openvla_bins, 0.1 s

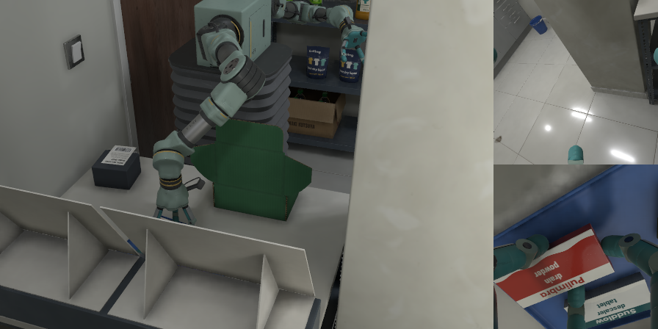R -201 178 1621, 1 84 54, 7 53 -84, 54, tips 0 -36 146, 30 17 146, -30 18 146. L 428 -391 2091, 27 78 -57, -95 14 -27, 142, tips 0 82 147, 71 -41 147, -71 -41 147. Base. Camera 1051, -1 -84 -54

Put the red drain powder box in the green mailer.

128 122 124 128 128 128 70 128 128 128 128 128 128 128 128 128 128 128 128 128 128 128 255 128 128 128 128 128 128 128 128 128 128 128 128
